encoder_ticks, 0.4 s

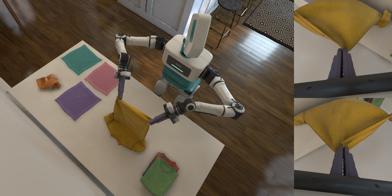R joints 87 54 -64 107 -103 57 -108, 607 -146 1080, 69 49 -53, -1 74 67, 3. L joints 111 54 -96 110 -106 42 -90, 608 122 1080, 73 -47 -49, -1 72 -70, 3. Torso joints 279. Base. Camera 986 282 2128, -41 -24 -88, -64 77 9
3034,2664,1318,3262,878,2698,816,3,3307,2660,957,3300,837,2530,1024,3,279,0,0,2048

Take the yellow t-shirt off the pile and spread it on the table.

2997,2714,1320,3326,910,2690,811,2,3283,2708,953,3371,836,2522,1030,1,279,0,0,2048
